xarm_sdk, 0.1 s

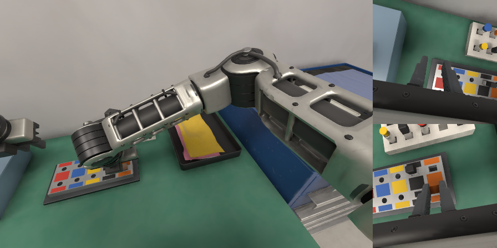R 477 43 73, 54 -3 -84, -5 -100 0, 17. L 562 254 120, 50 -2 -87, -5 -100 0, 28. Base. Head -20 40. Camera 120 -29 465, 72 -26 -64, -34 -94 0
right.set_servo_cartesian([476.9, 42.7, 73.5, 179.8, -32.9, -2.9])
right.set_gripper_position(130)
left.set_servo_cartesian([562.3, 253.8, 120.4, -179.8, -29.8, -3.1])
left.set_gripper_position(213)
base.move(0.0, 0.0, 0.0)
head.move(-20.1, 40.0)

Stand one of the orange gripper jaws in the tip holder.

right.set_servo_cartesian([476.9, 42.7, 71.5, 179.8, -32.9, -2.9])
right.set_gripper_position(1)
left.set_servo_cartesian([562.3, 253.8, 120.5, -179.9, -29.8, -3.1])
base.move(-0.1, 0.0, 0.0)
